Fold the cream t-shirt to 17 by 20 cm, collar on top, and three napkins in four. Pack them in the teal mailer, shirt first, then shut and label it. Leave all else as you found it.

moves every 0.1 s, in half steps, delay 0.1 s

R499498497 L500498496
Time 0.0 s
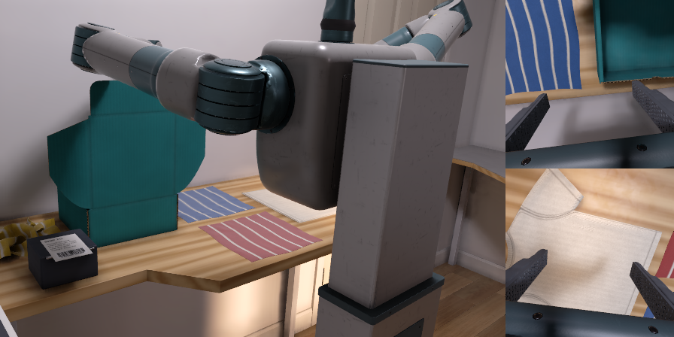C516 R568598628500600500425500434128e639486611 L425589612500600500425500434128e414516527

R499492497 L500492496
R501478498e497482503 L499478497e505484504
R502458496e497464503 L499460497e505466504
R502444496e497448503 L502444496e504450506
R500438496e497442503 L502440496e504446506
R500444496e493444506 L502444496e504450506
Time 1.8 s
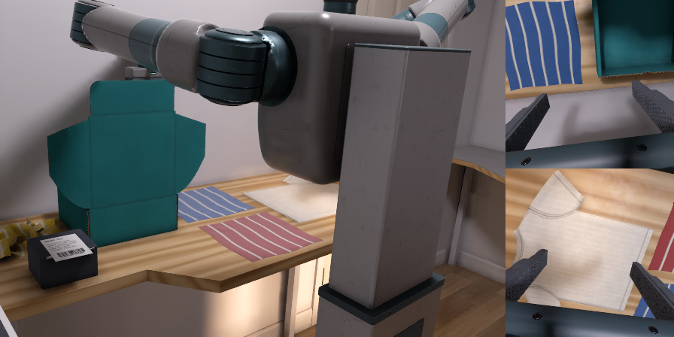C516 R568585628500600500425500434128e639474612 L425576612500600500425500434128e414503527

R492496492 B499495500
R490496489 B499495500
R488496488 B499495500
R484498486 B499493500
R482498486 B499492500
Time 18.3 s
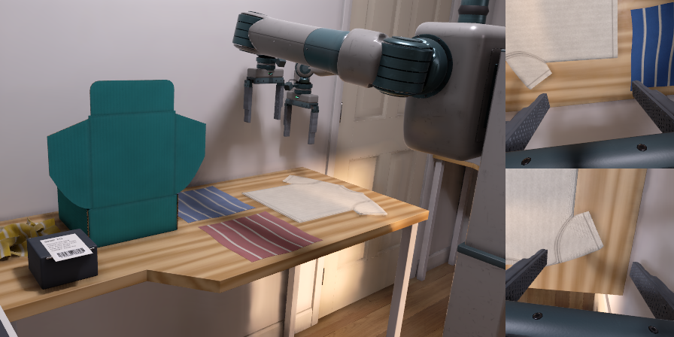C516 R548599702500600500441500581128e632518688 L512576667500600500425500434128e501502583

hold
hold
R500504496501500498493 L498508486500490500493
R499510497501500498482 L494520473500480500482
R499518497 L491534461500468500500
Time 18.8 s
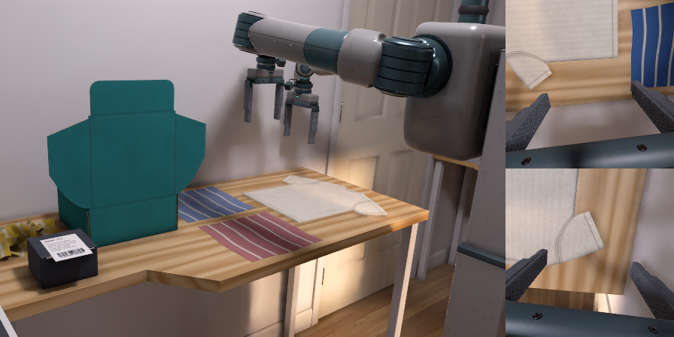C516 R548598702500600500441500581123e632518688 L512576667500600500425500433121e501502582

R499522497500500500489 L490542454500460500489
R499528497 L489546451500456500500
R501530498502500501489 L491550452500454500489
R500530500 L491554457500452500500
R500530500502500501491 L491556461501452498491
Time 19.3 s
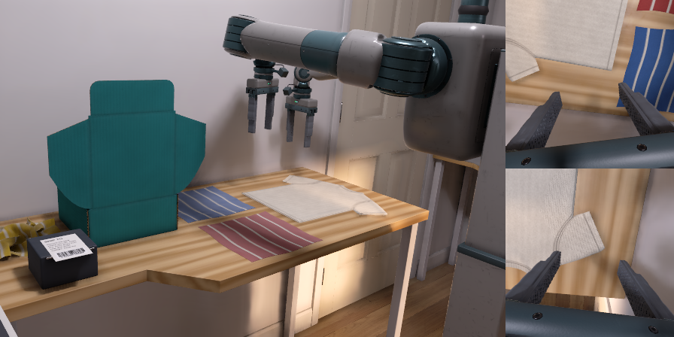C516 R548604702500600500441500581088e631521688 L510585659500600500445500416088e495506576

R498530499500500500500 L491556467501452498500
R501530498500500500493 L490554474500454500493
R501530498 L492552479500454500500
R503528499500500500493 L492552479500454500493
R503530499 L493552482502452501500
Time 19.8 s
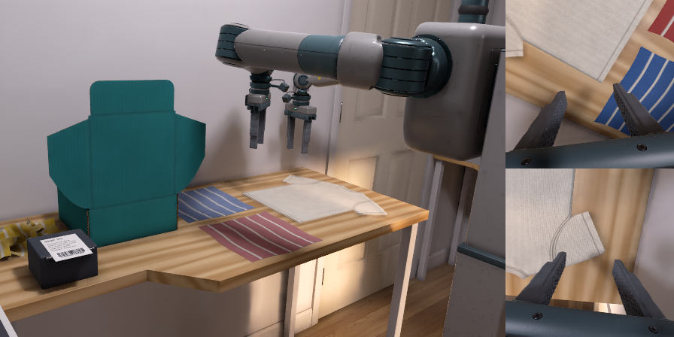C516 R548610702500600500441500581072e630524687 L508596653500600500476500403072e491511571

R501530498500500500492 L493554482500452500492
R501530498 L495554482500452500500
R500530500502500501493 L494556484500454500493
R502532501 L494558484500454500500
R503532499500500500493 L493558486502454501493e501532498
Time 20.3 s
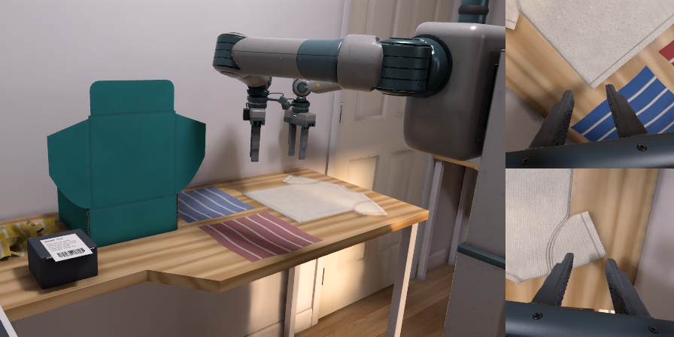C516 R548617702500600500441500581050e629528686 L506608650500600500510500400050e489517569

R501534498 L495558487502452501500e503534503
R501532498500500500492 L496560489500452500492e506534505
R501534498 L496562489500452500500
R503532499502500501497 L497560492500454500497
R503530499 L499554493500462500500
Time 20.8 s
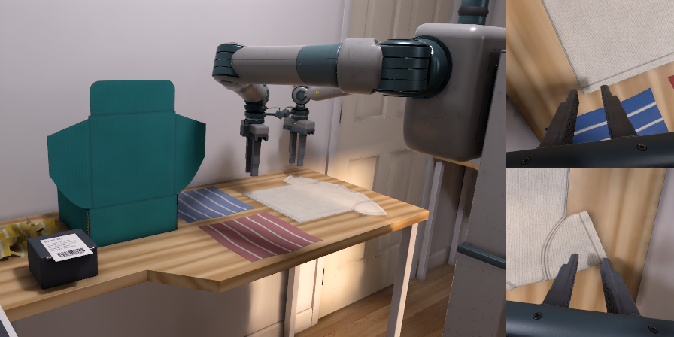C516 R548624703501600500441500581035e628532685 L505620648500600500542500409035e490523569

R501522498 L500542496502470501500
R501512498500500500500
L502512496
L501502498
hold
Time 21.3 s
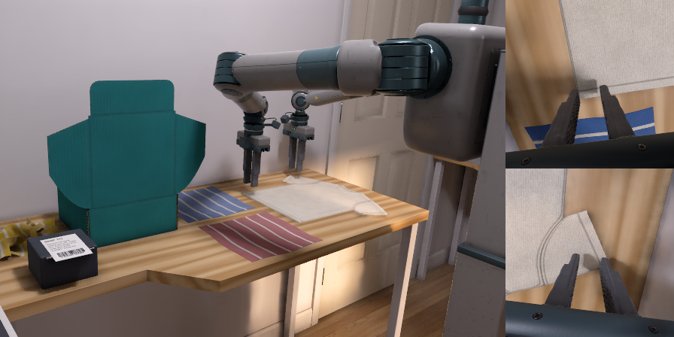C516 R548628703501600500441500581032e628535685 L505628647500600500559500419032e490528569

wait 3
L502496496
hold
L502494496
hold
hold
L501498498
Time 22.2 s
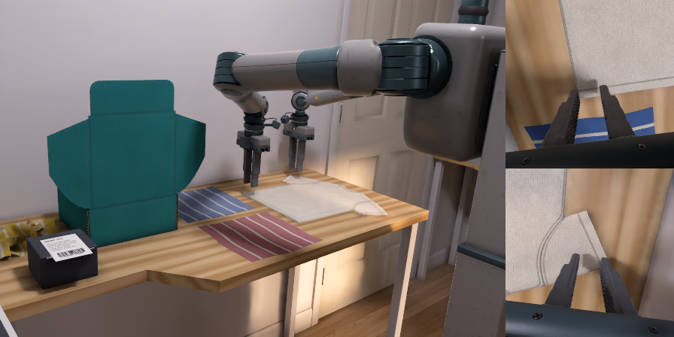C516 R548629703500600500441500581032e628535685 L505628647500600500559500419032e490528569

hold
R503500499 L501502498
R502514501 L501518498
R502530501 L499534497498498499500
R502540501 L499542497
R502538501 L499540497
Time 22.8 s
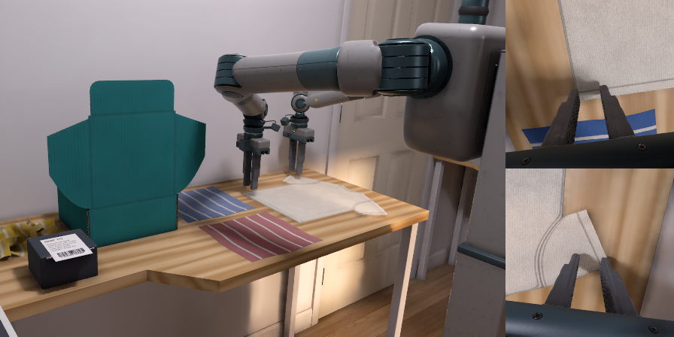C516 R548632703501600500441500581032e627536684 L504631647500600500559500419032e491530569

R500530500 L501532498
R502522496 L501522498
R502512496
hold
L501502498
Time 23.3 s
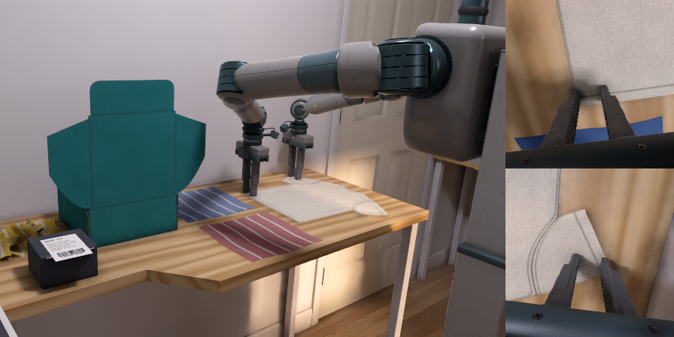C516 R548637703500600500441500581032e626540683 L504637647500600499559499420032e492534570

hold
hold
R502502496499500502495 L502502496502500501495
R504502495499500502490 L502502495502500501490
R505502494 L503502493
R505502494500500500497 L503502493500500500497
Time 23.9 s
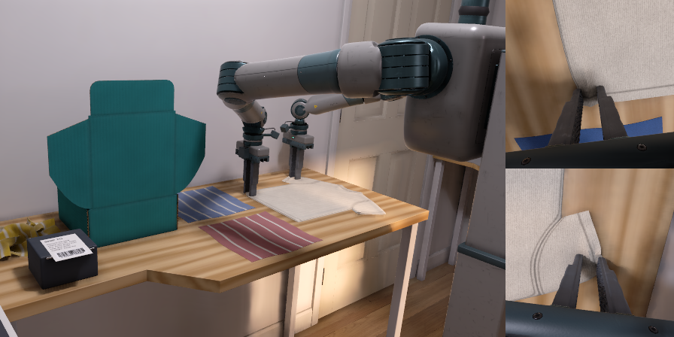C516 R548637703500600500441500581022e626540683 L504637647500600500559500420022e492534570

R505502494 L503502493
R505502494501500498496 L503502493500500500496
R506502492 L503502493
R506502492500500500496 L503502493500500500496
R506502492 L505502494
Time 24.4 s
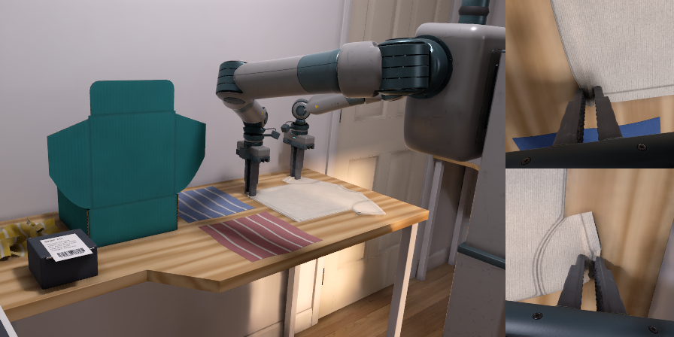C516 R548637703500600501441499581015e627540683 L505637646500600500559500420015e492534569

R507502494498500499497 L505502494500500500497
R507502494 L506502492
R507502494
R505502494 L503502493
hold
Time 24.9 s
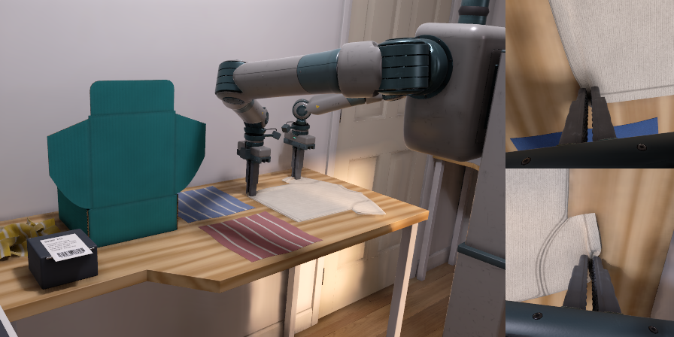C516 R549637702500600500441500581008e628540684 L506637645500600500559500420007e491534569

hold
R503502497500500500497 L502502496500500500497
hold
R504502495 L502502496
R504502495501500498503 L502502496500500500503
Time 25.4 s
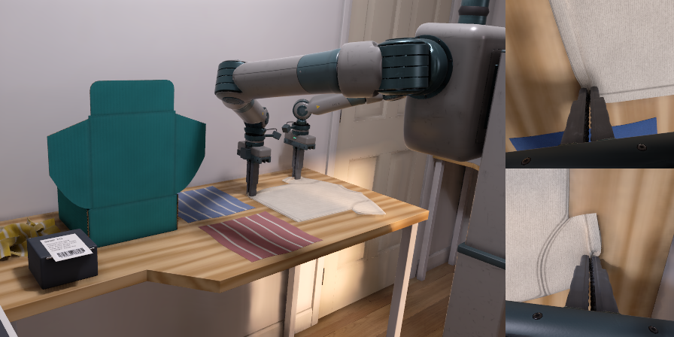C516 R549637701499600500441500581004e628540684 L506637645500600500559500420004e491534569

R503502497501500498495 L502502496500500500495
R503502497
hold
hold
hold
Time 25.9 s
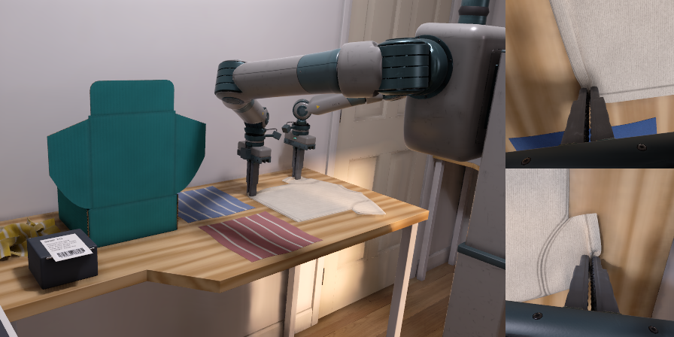C516 R549637701500600500441500581005e628540684 L506637645500600500559500420004e491534569

hold
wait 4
R504488495504500502500 L502498496502500501500
R507472490505500504500 L502492496505500504500
R512458483508500506500 L502488495508500506500
R517448477509500509500 L505484494512500508500
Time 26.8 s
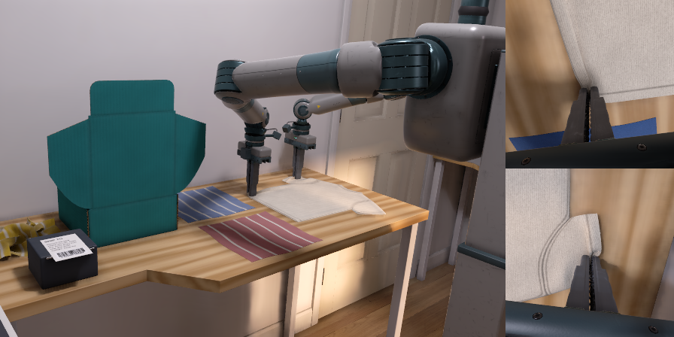C516 R550636701499600502441498581003e630539685 L506637645499600501559501420004e491533568

R521448472511500509500 L506484492514500508500
R524450467511500509500 L506484492514500508500
R525456463512500508500e537464516 L507486490511500509500
R528458462510500507500e537468514 L507488490509500509500
R530464458510500507500 L508488488509500509500
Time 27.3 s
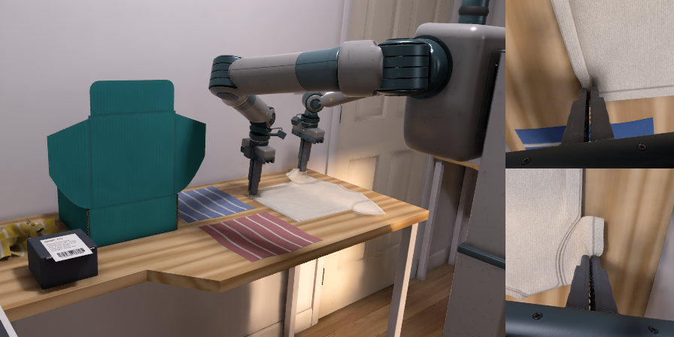C516 R554626696493599510441488580003e639532689 L507634644493599509559511420004e487530564

R533468456510500507500 L509488489512500508500
R532472453509500509500 L509488489512500508500
R535476452509500509500 L508490486512500508500
R535482452510500507500 L508490486510500507500
R535486450510500507500 L510492487510500507500
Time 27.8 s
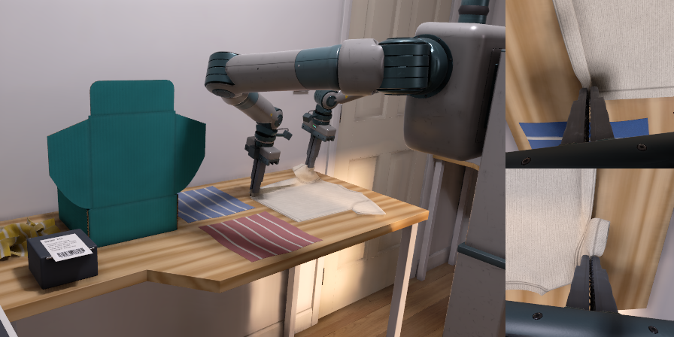C516 R560620687488598517442479579003e648527692 L508632642488598516558520421004e485528561

R535492450510500507500 L509494489510500507500
R535496450510500507500 L508496488509500509500
R535500450510500507500 L508496486509500509500e495500491
R535504450510500507500 L510496487512500508500e495498491
R535510450509500509500 L508496486512500508500e497504492
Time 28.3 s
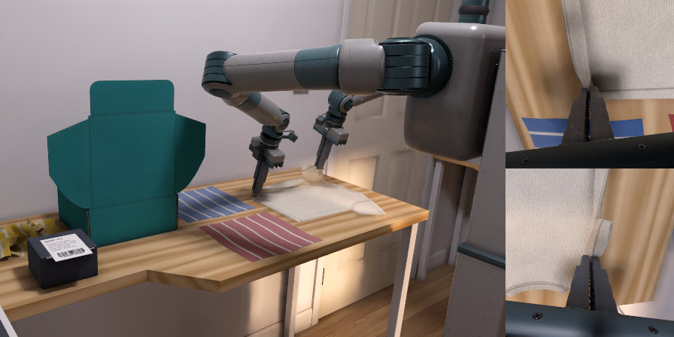C516 R567618678483596524443470577003e653528693 L510631639483596523557529423004e484528558

R535516452509500509500 L508498488512500508500
R532520453511500509500 L508502488511500509500
R531526455512500508500e500530496 L508502488511500509500
R528530458512500508500 L508504488511500509500
R526536461512500508500 L509504489512500508500
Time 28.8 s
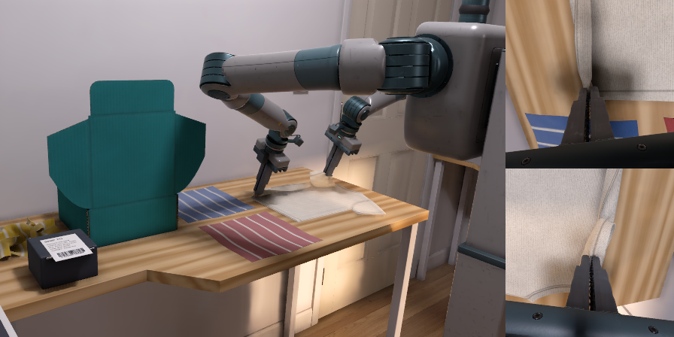C516 R573622668477592531446462575003e656533692 L511631637477593530555538426004e483529555

R524542465511500509500 L507506490514500508500
R522544470513500510500 L505506494514500508500
R517540477511500509500 L504506495512500508500
R511532485510500507500 L504504495508500506500
R506520492 L502502496506500505500
